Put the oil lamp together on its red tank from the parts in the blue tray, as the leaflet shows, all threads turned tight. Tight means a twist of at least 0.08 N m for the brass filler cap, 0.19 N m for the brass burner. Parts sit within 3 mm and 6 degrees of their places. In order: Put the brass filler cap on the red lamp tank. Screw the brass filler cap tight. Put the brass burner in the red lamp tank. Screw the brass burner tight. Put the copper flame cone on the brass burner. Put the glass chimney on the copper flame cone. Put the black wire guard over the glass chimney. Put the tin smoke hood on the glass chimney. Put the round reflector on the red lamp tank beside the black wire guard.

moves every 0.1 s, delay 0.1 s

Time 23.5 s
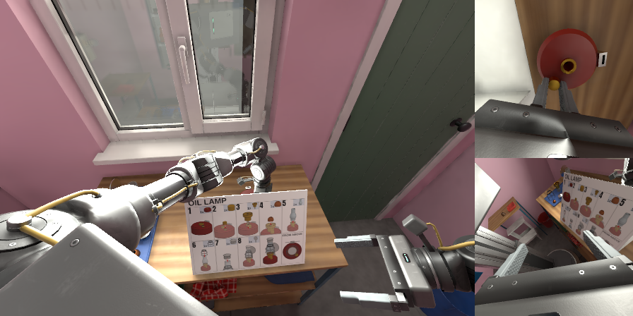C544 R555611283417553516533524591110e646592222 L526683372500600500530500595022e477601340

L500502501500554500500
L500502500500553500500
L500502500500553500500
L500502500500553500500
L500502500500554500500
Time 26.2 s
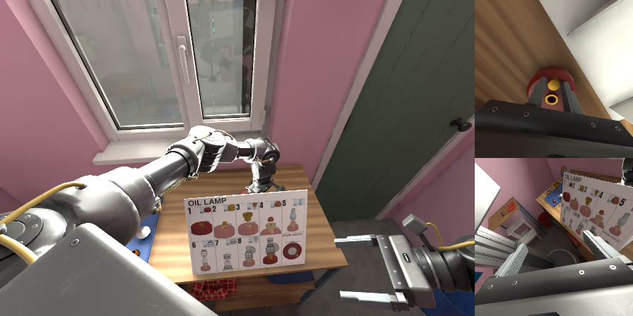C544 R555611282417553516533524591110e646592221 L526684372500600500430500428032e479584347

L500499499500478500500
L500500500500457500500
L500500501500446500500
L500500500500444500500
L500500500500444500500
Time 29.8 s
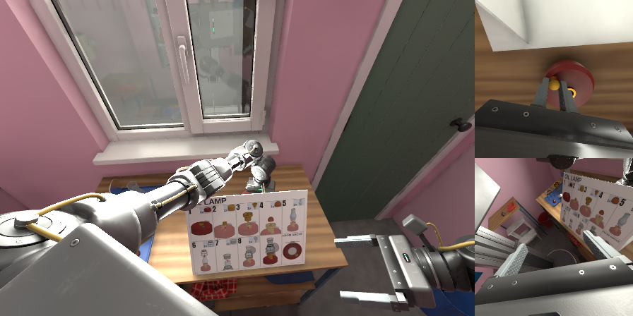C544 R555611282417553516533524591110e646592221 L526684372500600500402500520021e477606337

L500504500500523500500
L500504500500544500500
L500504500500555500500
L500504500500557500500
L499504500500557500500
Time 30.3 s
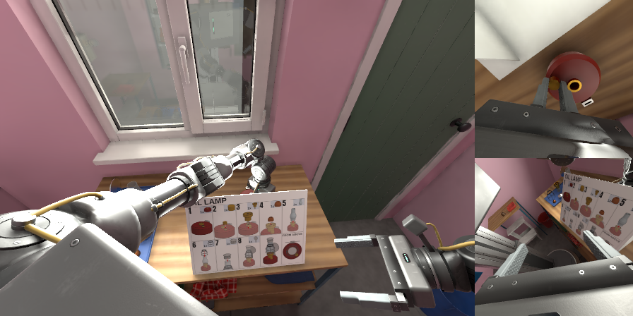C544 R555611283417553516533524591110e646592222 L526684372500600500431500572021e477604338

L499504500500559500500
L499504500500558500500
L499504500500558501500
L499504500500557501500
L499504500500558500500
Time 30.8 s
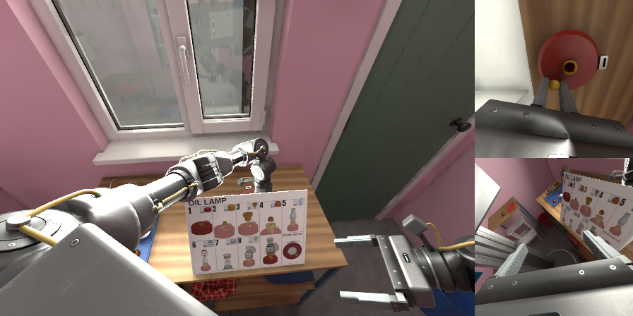C544 R555611283417553516533524591110e646592222 L526684372500600500526500596021e477601341

L499504500500558500500
L499504500500558500500
L499504500500558500500
L500504500500558500500
L500504500500558500500
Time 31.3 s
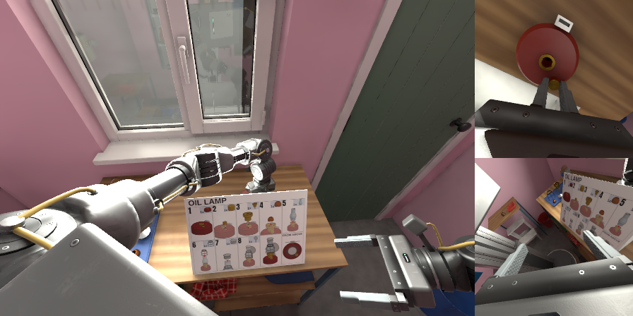C544 R555611283417553516533524591110e646592222 L526684372500600500596500528022e477597343

L500504501500558500500
L500504501500559500500
L500504500500558500500
L500504500500557500500
L500504500500558500500
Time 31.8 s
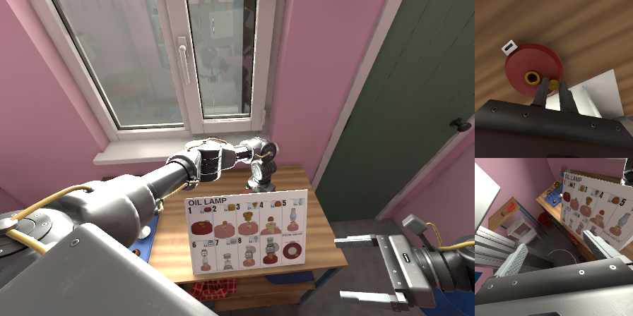C544 R555611283417553516533524591110e646592222 L526684372500600500566500425022e479591345

L500504500500558500500
L500504500500558500500e501496501
L500504500500558500500
L500504500500556500500
L500504500500546500500
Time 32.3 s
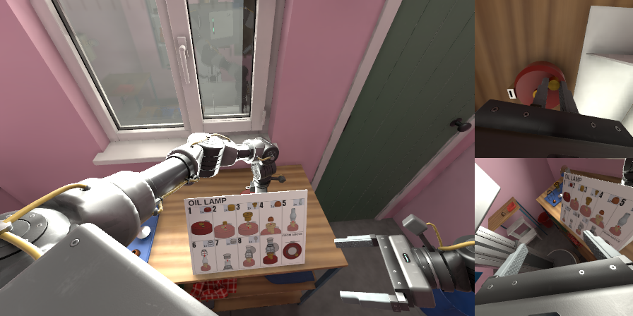C544 R555611283417553516533524591110e646592222 L526684372500600500481500402022e479588346

L500504500500534500500
L500503500500519500500
L500503500500508500500
hold
hold
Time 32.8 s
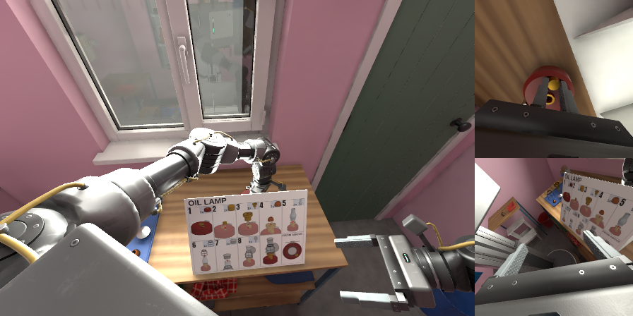C544 R555611282417553516533524591110e646592222 L526684372500600500444500417021e480586347

L500503500500506500500
L500503500500511500500
L500503500500509500500
hold
hold
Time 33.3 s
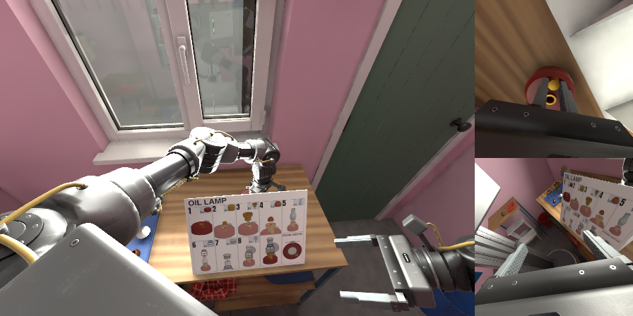C544 R555611283417553516533524591110e646592222 L526684372500600500436500423021e480585347

L500501500
L500500500500501500510
L500499500
hold
hold
L499499500500499500500
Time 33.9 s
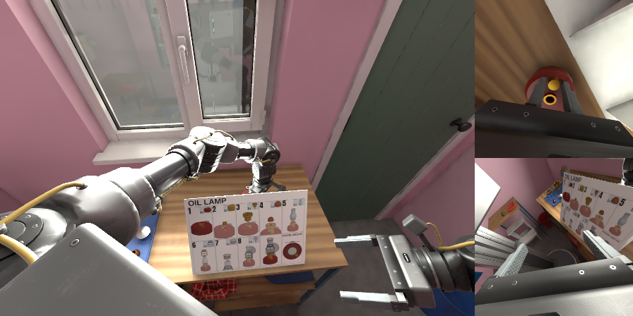C544 R555611282417553516533524591110e646592221 L526684372500600500435500424032e480585347

L499497500500497500500
L499493500500494500500
L498487500500487500500
L495483499500481500500
L484485498500478500500
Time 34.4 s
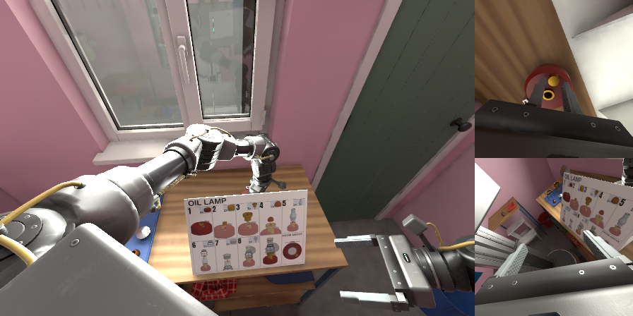C544 R555611282417553516533524591110e646592221 L526680372500600500446500416032e478583348

L471489496500476500540
L456494494500475500540
L446496493500475500540e440501509
L441497491499475500529e438496507
L441497491499475500500e439496502
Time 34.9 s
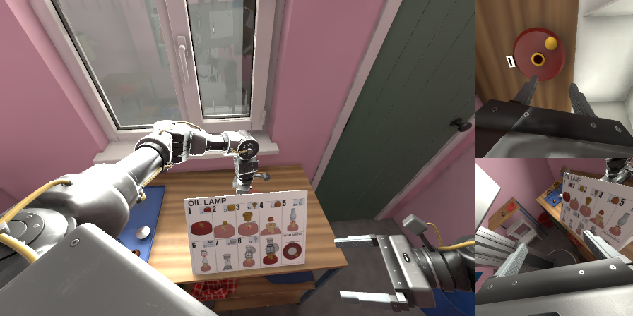C544 R555611282417553516533524591110e646592221 L506675369500600501487501401069e456583353

L442497491499475500500e441496498
L442497491500475500500
L442496491500475500500
L442496491500475500500
L441496491499475500500
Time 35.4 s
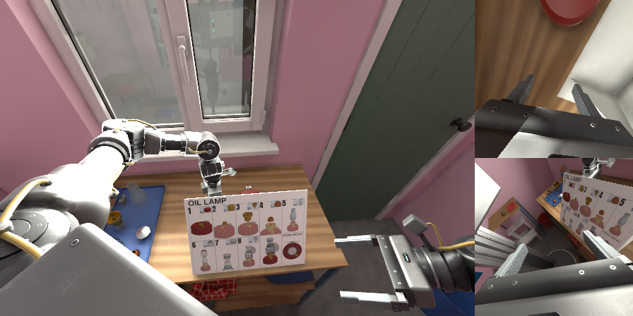C544 R555611282416553516533524591110e646592221 L475673365500600501532501405076e425580351

L441496491499475500500
L441497491499475500500
L441497491500475500500
L441497491500475500500
L442497492500475500500
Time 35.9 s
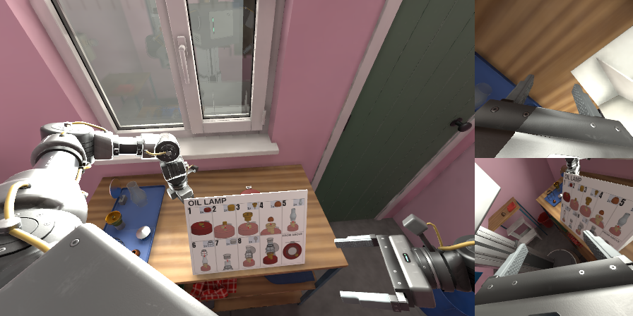C544 R555611282417553516533524591110e646592221 L445672360500600500570500429076e397576341

L442498492500475500500
L442499492500475500500
L441499491500475500500
L441499491500475500500
L442500491500475500500
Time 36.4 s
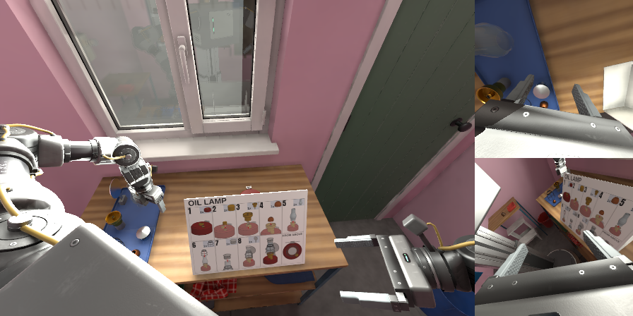C544 R555611282417553516533524591110e646592221 L412671355500600500596500471076e374566323

L441502491500475500500
L442503492500476500500
L445503492500477501500
L452503493500480501500
L461503494500483500500
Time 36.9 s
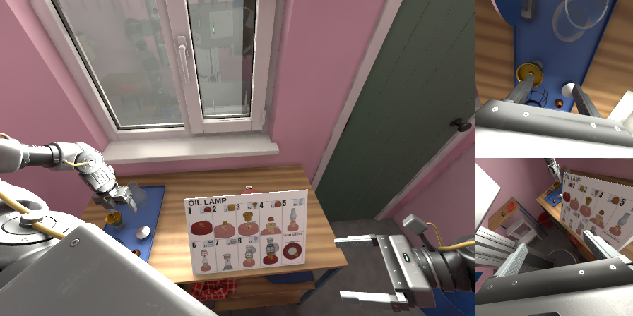C544 R555611282417553516533524591110e646592221 L385672351500600500599500510076e367559313

L473502496500488500500
L484502497500493500500
L493501499
L498500500
hold
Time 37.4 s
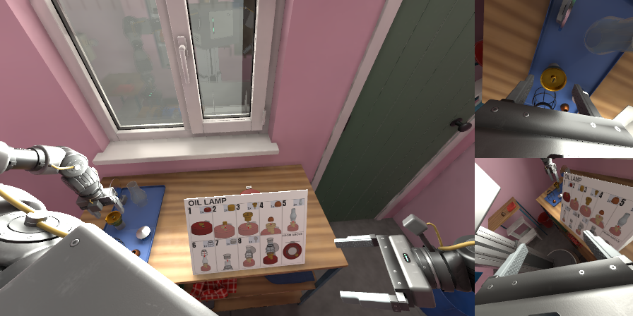C544 R555611282417553516533524591110e646592221 L375673350500600500597500525076e365556310

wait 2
L500503500500499500500
L500507499
L500513499
L500517498
L500516499
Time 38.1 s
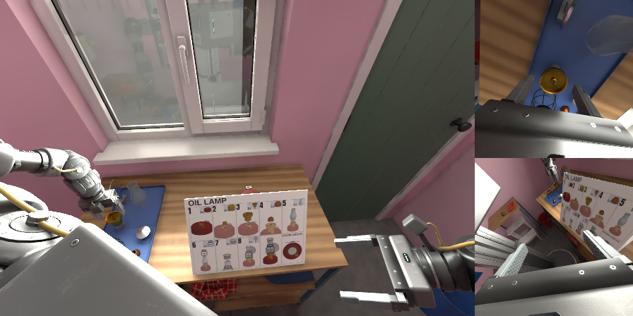C544 R555611282417553516533524591110e646592221 L375678350500600500597500526076e366559312

L500511499
hold
L500501499
hold
L500500500500500501460
L500500500500500500460
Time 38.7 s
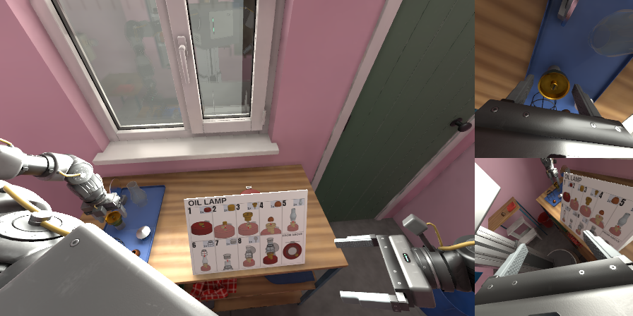C544 R555611282417553516533524591110e646592221 L375681349500600500597500526076e367561313

L501500500500500500460
L500500500500500500460
L500500500500500500460
L500500500500500500490
L500500500500500500490
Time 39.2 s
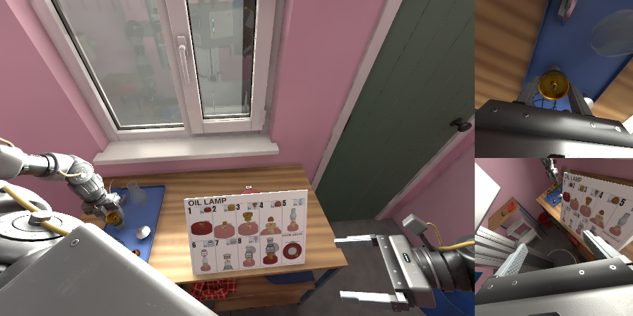C544 R555611282417553516533524591110e646592221 L375681350500600500597500526055e367561313

L500500500500500500490
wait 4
L500493500500497500500
L500486500500494500500
L500473500500488500500
L502465500500483500500
L508464501500479500500
L518472503500477500500
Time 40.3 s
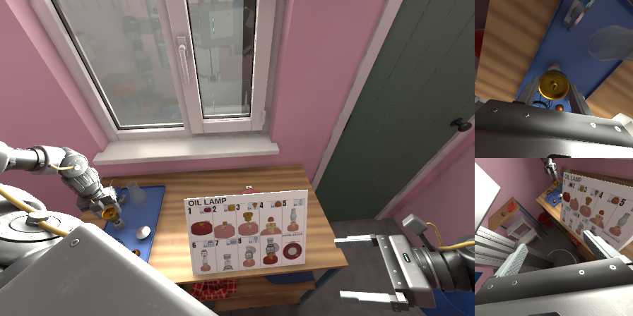C544 R555611282417553516533524591110e646592221 L375671350500600500591500541055e365555309

L533484507500476500500
L546495510500476500500
L554500511500477500500
L557501512500477500500
L558501512500476500500
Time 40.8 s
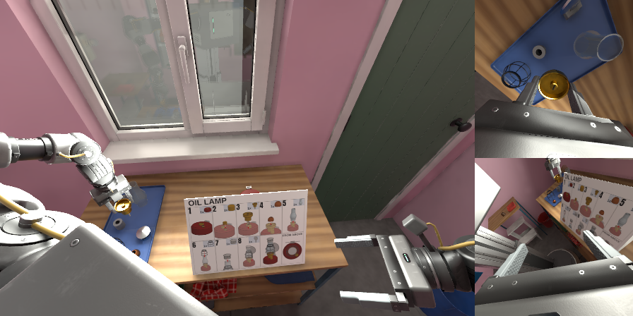C544 R555611282417553516533524591110e646592221 L393663353500600500566500575055e366556312

L558502511499476500500
L558501511500476500500e528519532
L558501512500476500500
L558501513500476500500
L557502511500476500500
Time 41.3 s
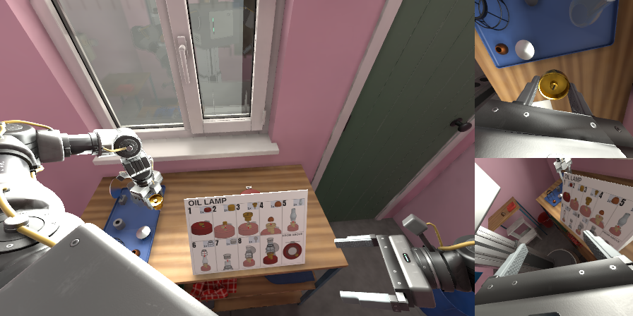C544 R555611282417553516533524591110e646592221 L423664359500600500529500596055e379567328

L557501511500476500500
L558501511500476500500e545511530
L558502511500477500500e549501531
L558501512501476500500e551495529
L557501511500476500500e553494526
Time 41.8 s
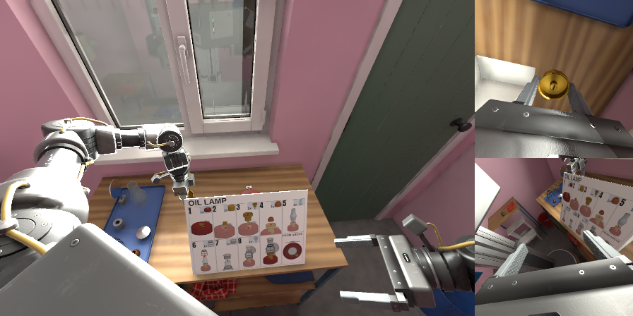C544 R555611282417553516533524591110e646592221 L453665365500600500487500599055e402574344

L557500511500476500500e555496522
L557500511500476500500e555501517
L557501511501476500500e556502513
L558502511501476499500e557500510
L557501512501477500500
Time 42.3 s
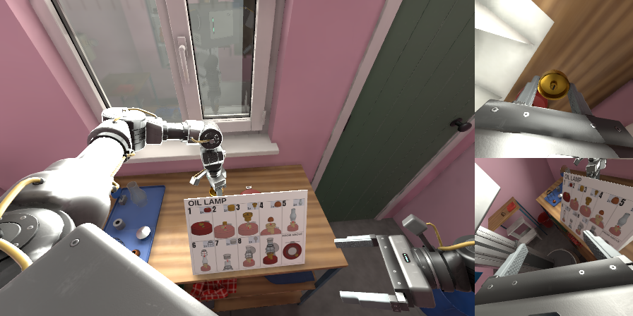C544 R555611282417553516533524591110e646592221 L483666371499600500446500584055e430573354

L557500512500477500500
L555501511500478500500
L547501509501481499500
L538500507501484499500
L525500505501489500500
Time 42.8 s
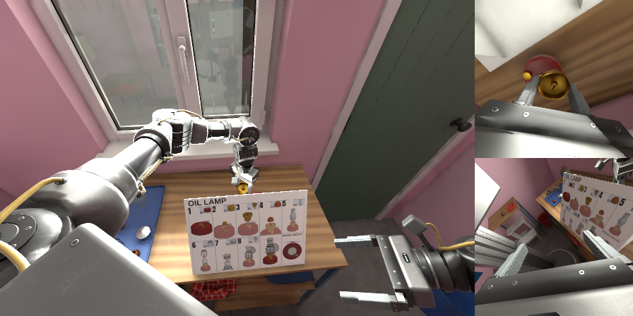C544 R555611282417553516533524591110e645592221 L510667377500600499418500557055e460576355

L516500503500493500500
L507500501
hold
hold
hold
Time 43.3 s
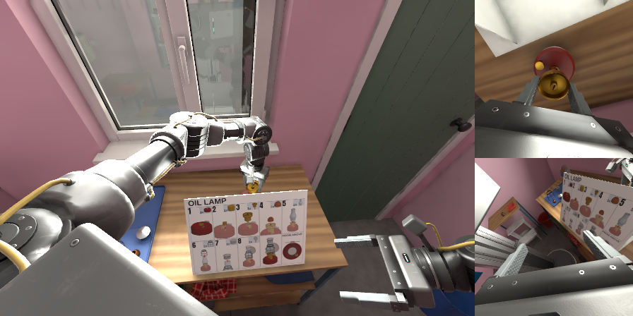C544 R555611282417553516533524591110e646592221 L519667379500600500412500547055e469576353

hold
hold
L499501500
L499503500
L499504500
L499506500
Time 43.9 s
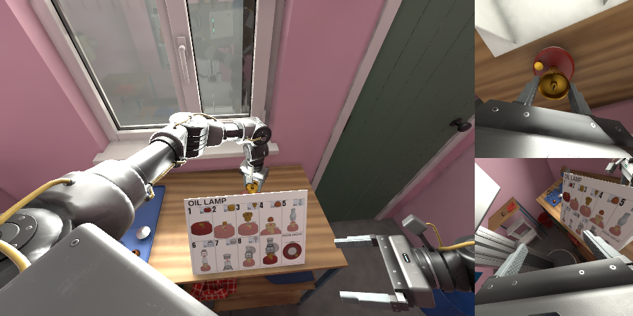C544 R555611282417553516533524591110e646592221 L518668379500600500412500547055e469577353

L500511500
L500515500
L500517500
L500517500
L500514500
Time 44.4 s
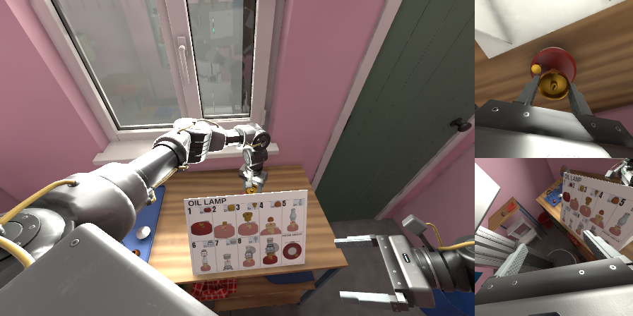C544 R555611282417553516533524591110e646592221 L518675379500600499412500547055e470580351

L500508500
L500504500
L500504499500503500500
L500504500500521500500
L500504500500542501500e504491501
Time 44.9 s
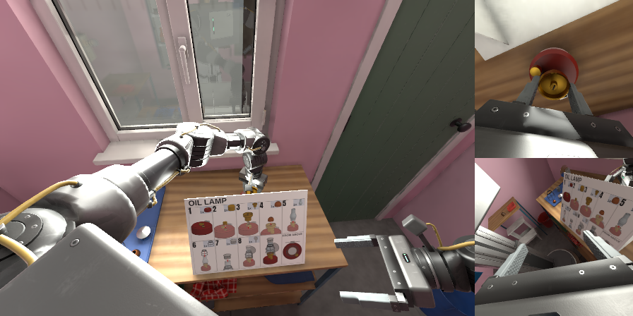C544 R555611283417553516533524591110e646592222 L518678379500600500414500551055e472583351

L500504500500553501500e505489502
L500504500500555500500e503491502
L500504500500555501500e504490500
L500504499500555501500e508489501
L500504499500556500500
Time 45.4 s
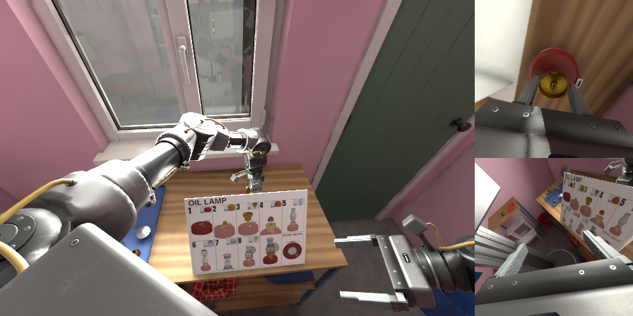C544 R555611283417553516533524591110e646592222 L518677379500600500489500599055e473577352

L500504499500556500500
L500504499500556501500
L500504499500555501500
L500504499500555500500e504498500
L500504499500556500500e501503500
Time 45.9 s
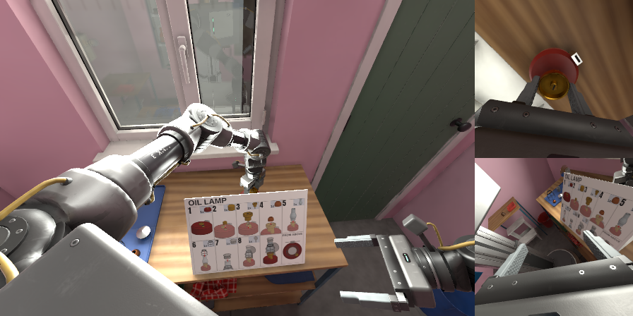C544 R555611283417553516533524591110e646592222 L518677379500600500576500565055e476571352

L500504499500556500500e501503500
L500504499500555500500e502503500
L500504499500555500500e502503500
L500504499500556500500e501503500
L500504499500556500500e501503500
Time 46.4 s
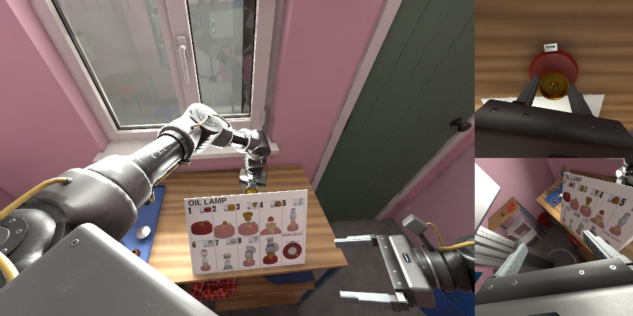C544 R555611283417553516533524591110e646592222 L518678379500600500593500463055e476571352

L500504499500556500500e501504500
L499504499500555500500e500502500
L499504499500555500500e500502500
L499504499500555501500e501503499
L499504499500555500500e499504500
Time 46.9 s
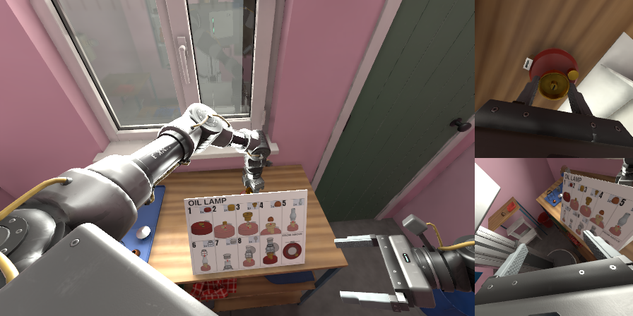C544 R555611283417553516533524591110e646592222 L518678379500600500530500405055e476571352

L499504499500556500500e500502500
L499504499500556501500e503501499
L499504499500556500500e501501500
L499504499500551500500e502499500
L499503500500534501500
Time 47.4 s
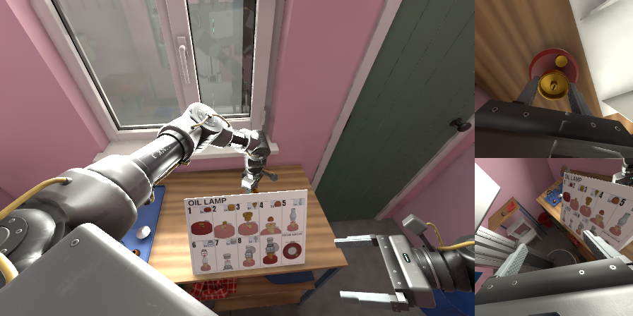C544 R555611283417553516533524591110e646592222 L518678379500600500438500421055e476571352

hold
L499503500500503500500
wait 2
L499501500
L499500500500500500511
hold
